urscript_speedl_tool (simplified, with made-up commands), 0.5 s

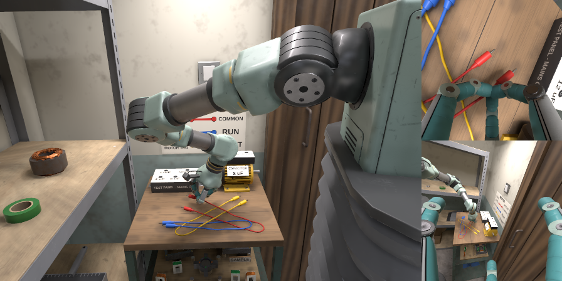R 609 39 736, -96 9 28, 29 29 91, 142, tips 0 -82 147, 71 41 147, -71 41 147. L -50 521 818, -36 91 22, -77 -42 48, 0, tips 0 5 134, 7 -2 135, -6 -3 135. Base. Camera 558, -1 35 94, 100 2 0

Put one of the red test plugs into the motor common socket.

right: speedl(in_tool([0.000, -0.001, -0.001, 0.00, 0.00, 0.00]), a=5)
right: rq_move(0)
right: set_thumb([0.000, 0.000, 0.000])
right: set_index([0.000, 0.000, 0.000])
right: set_middle([0.000, 0.000, 0.000])
left: speedl(in_tool([-0.002, 0.003, -0.008, -0.01, -0.02, -0.04]), a=5)
left: rq_move(239)
left: set_thumb([0.000, 0.010, 0.012])
left: set_index([0.012, -0.006, 0.020])
left: set_middle([-0.012, -0.008, 0.018])
set_base([0.000, 0.000, 0.000])
